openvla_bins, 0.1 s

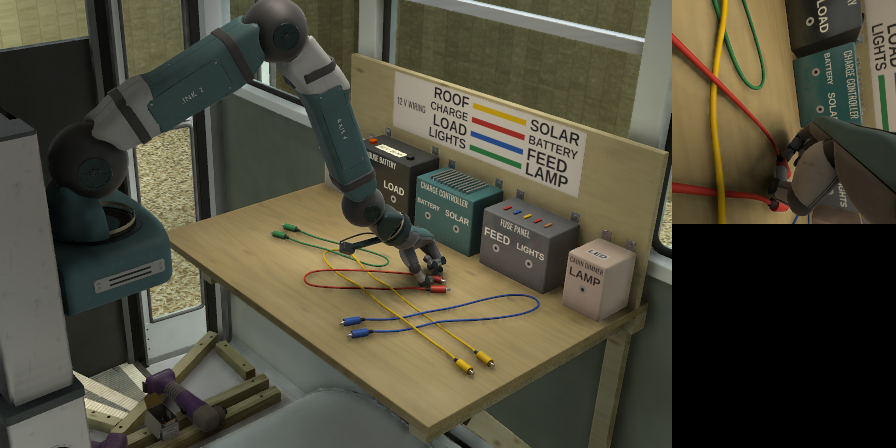R 190 110 1619, 47 87 12, 50 -38 78, 2, tips 18 34 106, 18 58 108, 6 44 69. Base. Camera 806, 1 -90 -44

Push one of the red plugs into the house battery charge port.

128 124 127 128 128 128 0 128 127 128 128 129 129 128 128 127 128 128 128
